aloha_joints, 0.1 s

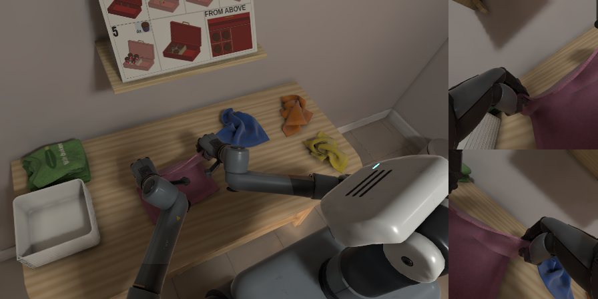R joints 25 33 -55 99 -8 -58 69, 600 -66 868, 26 3 -97, 96 7 26, 0, tips 15 44 121, 24 56 124, 6 56 124, -13 51 121. L joints 10 24 -36 102 -16 -59 56, 595 144 870, 27 3 -96, -96 -8 -27, 0, tips 16 -44 121, 24 -57 124, 6 -56 125, -13 -52 121. Torso joints 708. Base. Camera 66 227 1757, 48 -34 -81, -46 -88 10
[0.170, 0.425, -0.633, 1.779, -0.286, -1.038, 0.973, 0.00, 0.016, -0.044, 0.121, 0.024, -0.057, 0.124, 0.006, -0.056, 0.125, -0.013, -0.052, 0.121, 0.436, 0.579, -0.957, 1.735, -0.135, -1.018, 1.200, 0.00, 0.015, 0.044, 0.121, 0.024, 0.056, 0.124, 0.006, 0.056, 0.124, -0.013, 0.051, 0.121, 0.708, 0.000, 0.000, 0.000]

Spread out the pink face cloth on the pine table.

[0.094, 0.423, -0.647, 1.812, -0.412, -0.993, 1.036, 0.00, 0.022, -0.073, 0.105, 0.022, -0.039, 0.116, 0.006, -0.045, 0.119, -0.013, -0.051, 0.121, 0.372, 0.593, -0.963, 1.767, -0.255, -0.978, 1.252, 0.00, 0.022, 0.073, 0.105, 0.022, 0.037, 0.115, 0.006, 0.047, 0.120, -0.013, 0.051, 0.121, 0.708, 0.000, 0.000, 0.000]
